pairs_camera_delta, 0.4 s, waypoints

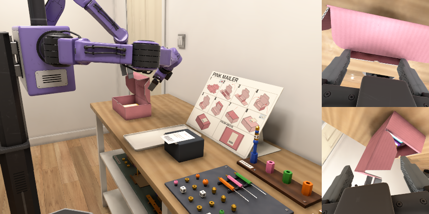R -27 -132 1302, -36 41 84, -43 72 -54, 94. L -188 -182 1434, 12 93 36, 46 27 -84, 94. Base. Camera 474, 0 -95 -30

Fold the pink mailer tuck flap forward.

R: position x=+1 y=+1 z=+1 rotation rx=+0.0 ry=+0.0 rz=+0.1 | L: position x=+4 y=-12 z=-2 rotation rx=+0.0 ry=+0.0 rz=+0.1 grip=+1 | base forward=+0 left=+0 turn_left=+0.0
